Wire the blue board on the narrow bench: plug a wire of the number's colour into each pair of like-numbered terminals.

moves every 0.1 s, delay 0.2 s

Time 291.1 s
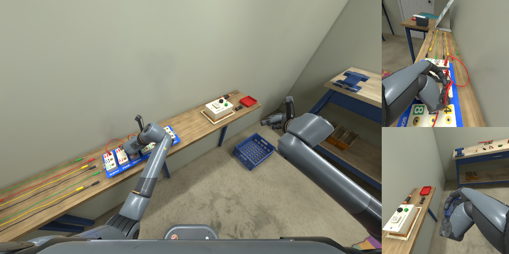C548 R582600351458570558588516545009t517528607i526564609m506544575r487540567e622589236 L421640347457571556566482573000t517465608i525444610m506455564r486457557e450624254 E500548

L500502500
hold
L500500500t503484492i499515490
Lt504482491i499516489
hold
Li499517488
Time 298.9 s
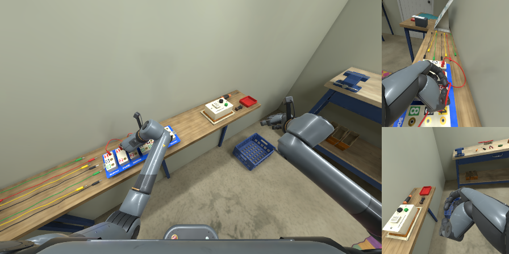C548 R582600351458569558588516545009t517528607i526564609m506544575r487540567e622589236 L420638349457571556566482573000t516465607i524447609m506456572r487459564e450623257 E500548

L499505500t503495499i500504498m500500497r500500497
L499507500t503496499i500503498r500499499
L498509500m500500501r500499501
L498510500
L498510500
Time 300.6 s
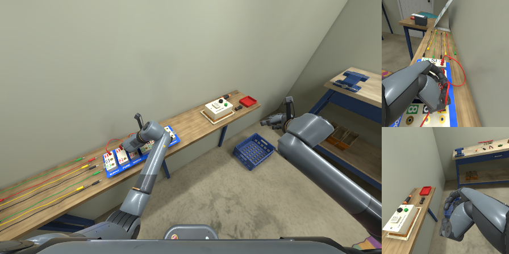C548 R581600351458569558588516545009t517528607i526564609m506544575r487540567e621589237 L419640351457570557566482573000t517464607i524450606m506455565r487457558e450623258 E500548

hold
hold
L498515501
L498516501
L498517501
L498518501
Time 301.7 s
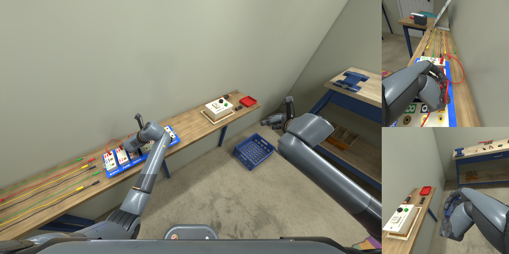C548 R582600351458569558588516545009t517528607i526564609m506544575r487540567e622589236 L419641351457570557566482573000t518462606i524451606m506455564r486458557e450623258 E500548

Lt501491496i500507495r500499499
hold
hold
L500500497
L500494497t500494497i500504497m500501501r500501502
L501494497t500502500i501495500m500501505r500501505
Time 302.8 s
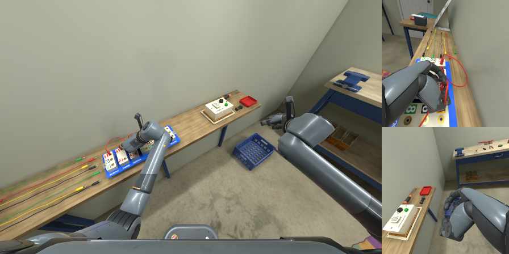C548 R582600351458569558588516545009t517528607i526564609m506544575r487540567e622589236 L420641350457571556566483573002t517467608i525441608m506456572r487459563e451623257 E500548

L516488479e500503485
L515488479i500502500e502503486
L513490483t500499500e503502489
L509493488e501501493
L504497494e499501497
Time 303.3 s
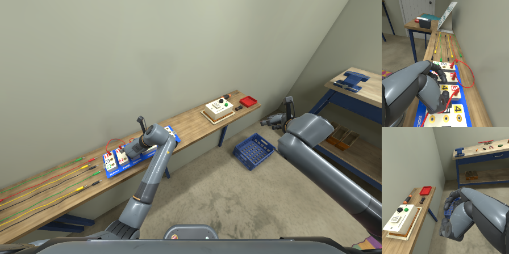C548 R582600351458570558588516545009t517528607i526564609m506544575r487540567e622589236 L427635340457571556566482573007t517471608i525436609m506456575r487459567e451625250 E500548

hold
L500500500
hold
R499500500 L500499500t500502500i500499500
R494499500498498497500 L500492500e507499501
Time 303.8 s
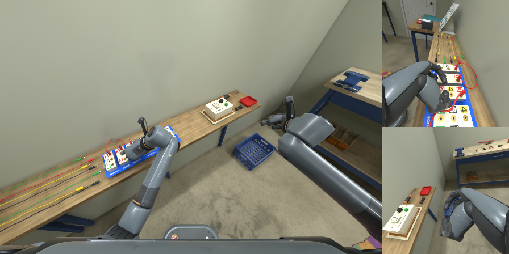C548 R582600351458570558588516545009t517528607i526564609m506544575r487540567e622589236 L430633336457571556566482573006t517470608i525437609m506456575r487459567e451625248 E500548

R487499501496496493500 L500482501500501500500e513498502
R479498502494493489500 L502468502500504500500e515497505
R472497503493490485500 L503458503500508500500e511498507
R466497503491488482500 L505461505501516501500e493500505
R463497503490488481500 L506470507501523501500e479503499
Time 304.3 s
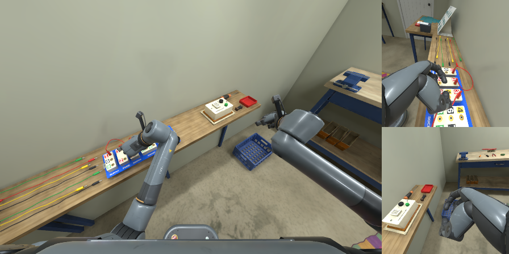C548 R575600351463578551586508551009t517528607i526564609m506544575r487540567e623586242 L430623337460571558569482570009t517472608i526436609m506456575r487459567e455625249 E500548

R461496503490488480500 L507480509500527501500e477503493
R460496503490487480500 L507486509500528500500e480502490
R461497503490487481500 L507489509501527500500e481502488
R461497503489487481500 L508489509501527500500e482501489
R460497503489487480500 L508489509501527500500e477500492
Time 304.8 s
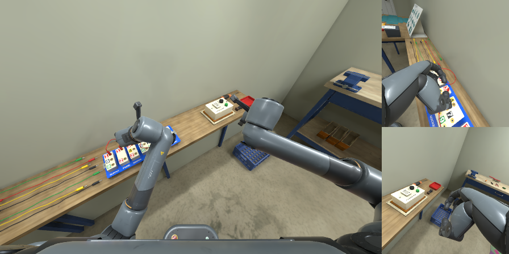C548 R556599351486594530571489569009t517528607i526564609m506544575r487540567e620580268 L435610341488570570593482533009t517472608i526436609m506456575r487459567e448625248 E500548

R459497503490487480500 L507489510501527500500e467497496
R458498503490487481500e469471546 L506489510500527500500e469496498
R458498503490487481500e471447546 L506489510500527500500e484497498
R461497503490487481500e466441541 L508489511501527500500e491499499
R463498502490487481500e459447535 L509488511501527500500
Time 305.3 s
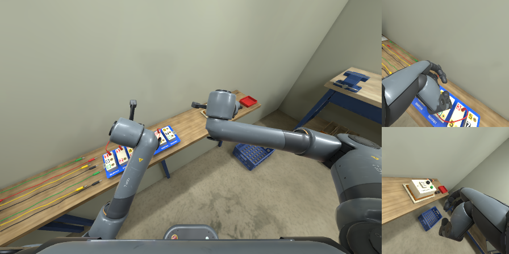C548 R536598352518598512546481586009t517528607i526564609m506544575r487540567e603574295 L440604347523570568597483485009t517472608i526436609m506456575r487459567e435625244 E500548

R465498502491489482500e457459527 L507488510501525500500
R467498502492490484500e459471520 L505490509501522500500
R473499501493491488500e468477513 L504492507500517500500
R482499500495494492500e476480507 L504495505500512500500e496498507
R492499500498497496500e488486503 L503497502500506500500
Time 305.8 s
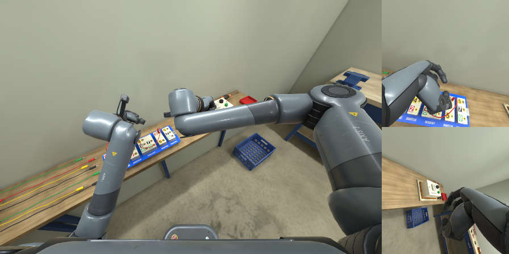C548 R518597352548587504521484597009t517528607i526564609m506544575r487540567e582549311 L445599352550570552581484443009t517472608i526436609m506456575r487459567e428623246 E500548

L502499500500502500500
hold
hold
hold
hold
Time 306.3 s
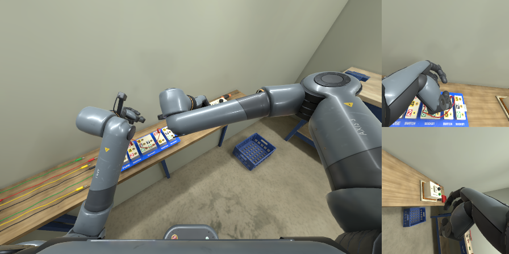C548 R515596352553585503516486598009t517528607i526564609m506544575r487540567e575543313 L446597352554570547576484437009t517472608i526436609m506456575r487459567e427622248 E500548

L499501500
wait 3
B500500502
B500500506
B500500512
B500500520
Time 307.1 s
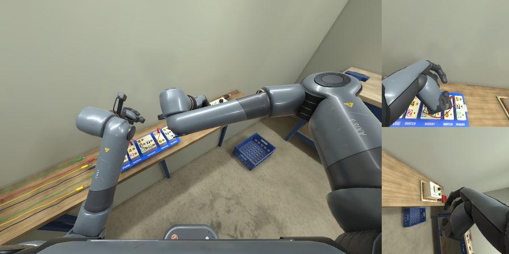C548 R515596352553585503516486598009t517528607i526564609m506544575r487540567e575543313 L446598352554570547576484437009t517472608i526436609m506456575r487459567e427622248 E500548

B500500527
R498500499 L498500499 B500500533
B500500538
B500500544
B500500549
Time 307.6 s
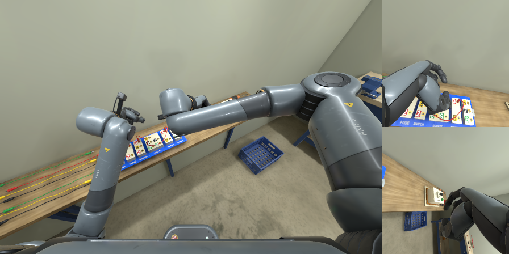C548 R515597352553585503516486598009t517528607i526564609m506544575r487540567e575543313 L446598352554570547576484437009t517472608i526436609m506456575r487459567e427622248 E500548

B500500555
B500500559
R499500500 B500500564
L499500499 B500500569
B500500573
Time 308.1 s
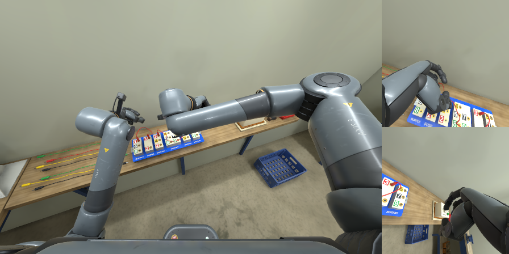C548 R514597352553585503516486598009t517528607i526564609m506544575r487540567e574543313 L446598352554570547576484437009t517472608i526436609m506456575r487459567e427622248 E500548

B500500576
B500500579
B500500582
R499499500 B500500584
B500500585
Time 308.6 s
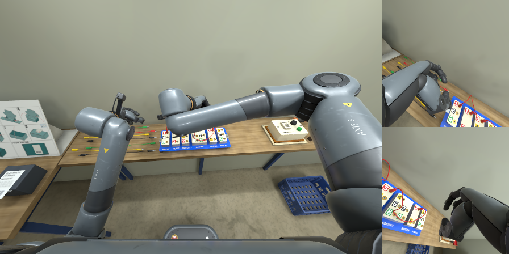C548 R514597352553585503516486598009t517528607i526564609m506544575r487540567e574543313 L445598352554570547576484437009t517472608i526436609m506456575r487459567e427622248 E500548

B500500587
B500500588
B500500588
B500500587
B500500587
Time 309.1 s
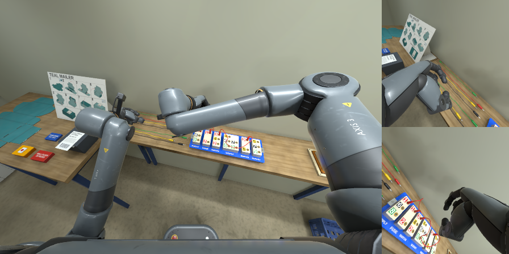C548 R514596352553585503516486598009t517528607i526564609m506544575r487540567e574543313 L445598352554570547576484437009t517472608i526436609m506456575r487459567e427622248 E500548

B500500585
B500500583
B500500580
R501500499 B500500577
B500500574
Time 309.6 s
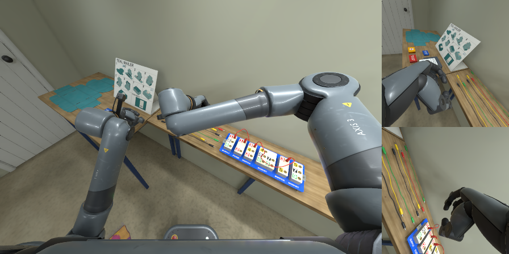C548 R514596352553585503516486598009t517528607i526564609m506544575r487540567e574543313 L445598352554570547576484437009t517472608i526436609m506456575r487459567e427622248 E500548

B500500570
B500500566
B500500561
B500500556
R501500500 B500500551
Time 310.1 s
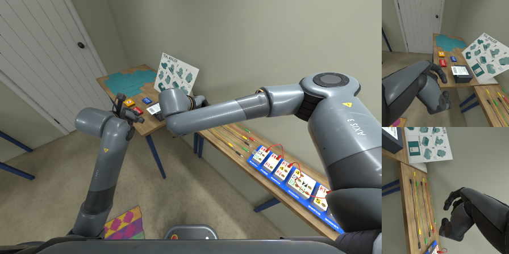C548 R514597352553585503516486598009t517528607i526564609m506544575r487540567e574543313 L445598352554570547576484437009t517472608i526436609m506456575r487459567e427622248 E500548

B500500545
L501500500 B500500539
R501500500 B500500533
B500500528
B500500521
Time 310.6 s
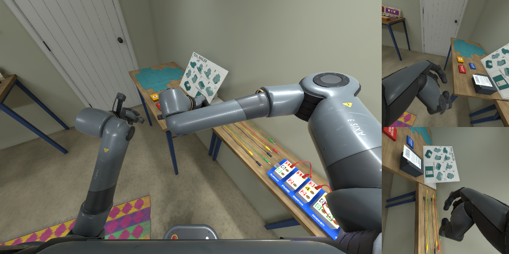C548 R514597352553585503516486598009t517528607i526564609m506544575r487540567e574543313 L446598352554570547576484437009t517472608i526436609m506456575r487459567e427622248 E500548

R501500499 L501499501 B500500515
R502500499 B500500508
L502500500 B503500502
B514500499
R500500501 B530500499
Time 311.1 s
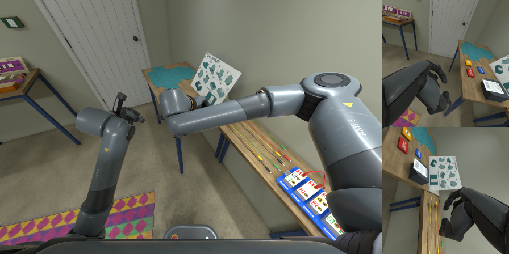C548 R515597352553585503516486598009t517528607i526564609m506544575r487540567e575543313 L446598352554570547576484437009t517472608i526436609m506456575r487459567e427622248 E500548

B545500500
B553500500
B554500500
B547500500
B536500500
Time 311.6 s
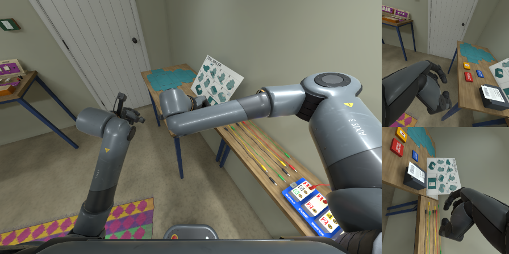C548 R515596352553585504516486598009t517528607i526564609m506544575r487540567e575543314 L446598352554570547576484437009t517472608i526436609m506456575r487459567e427622248 E500548

B520500500
B506500498
B499500489
B499500477
B500500463
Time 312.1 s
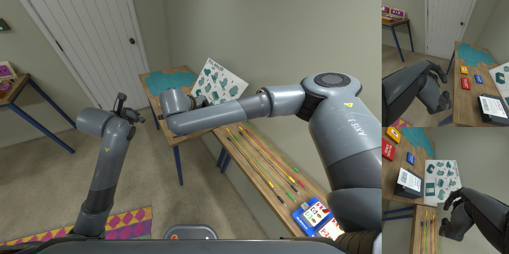C548 R515597352553585503516487598009t517528607i526564609m506544575r487540567e575543312 L446598352554570547576484437009t517472608i526436609m506456575r487459567e427622247 E500548

R503501503 L502501503 B500500452
L502501503 B500500442
L502499500 B500500435
R501499498 B500500429
L501499499 B500500424
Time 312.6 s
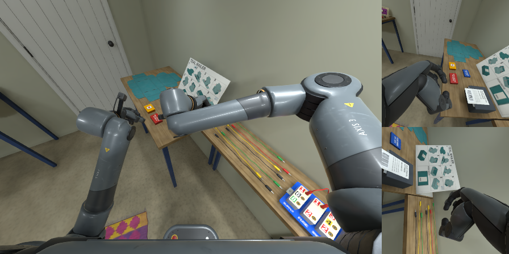C548 R515597352553585503516486598009t517528607i526564609m506544575r487540567e575543313 L446598352554570547576484437009t517472608i526436609m506456575r487459567e427622247 E500548

B500500421
B500500420
B500500421
B500500425
B500500431
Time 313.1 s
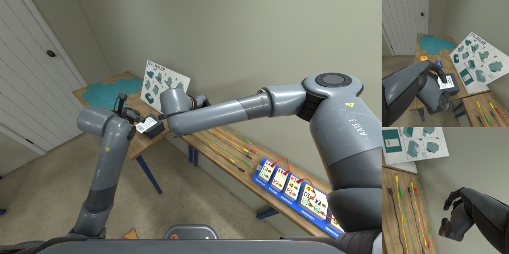C548 R515597352553585503516486598009t517528607i526564609m506544575r487540567e575543313 L446598353554570547576484437009t517472608i526436609m506456575r487459567e427622248 E500548

B500500438
B500500447
B500500457
R499500499 L499500499 B500500468
L498500499 B500500480
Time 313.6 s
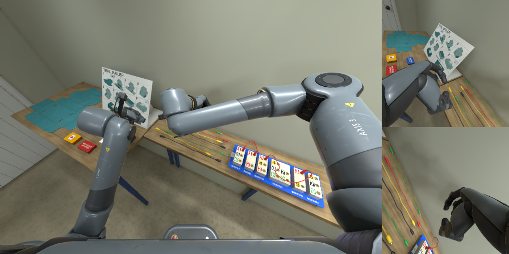C548 R515597352553585503516486598009t517528607i526564609m506544575r487540567e575543313 L446598353554570547576484437009t517472608i526436609m506456575r487459567e427622248 E500548

R498500499 B500500492
R497500500 L498500499
hold
L499500500
hold
